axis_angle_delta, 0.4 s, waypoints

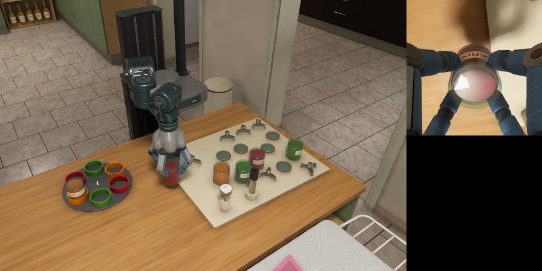R 620 -285 109, 0 0 -100, 83 56 0, 51, tips 0 -34 156, 35 0 157, 0 36 157, -35 0 156. Base. Camera 1382 -676 847, -67 46 -58, 56 83 0

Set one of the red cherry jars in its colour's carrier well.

position: -9.9 -12.3 0.5; rotation: 0.03 0.02 1.00 4.1; gripper: 3.7; thumb: 0.0 2.0 -0.9; index: -3.4 0.0 -1.7; middle: 0.0 -3.4 -1.6; ring: 3.3 0.0 -1.6
base: 0.0 0.0 0.0
